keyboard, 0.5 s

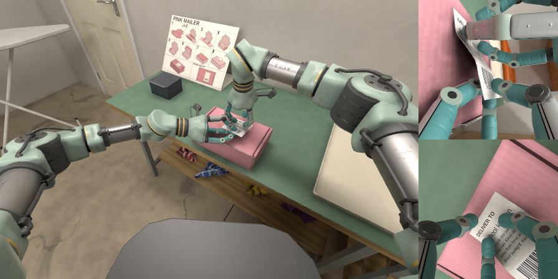R 117 435 518, 12 98 17, -54 20 -82, 30, tips 0 -23 146, 20 12 147, -20 12 146. L 75 432 448, 97 23 12, 19 -94 29, 0, tips 0 12 146, 4 0 146, -6 -2 146. Base. Head 4 46. Camera 534, 0 72 69, 100 0 0

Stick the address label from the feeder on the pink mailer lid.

R> a1 f9 s1 L> w1
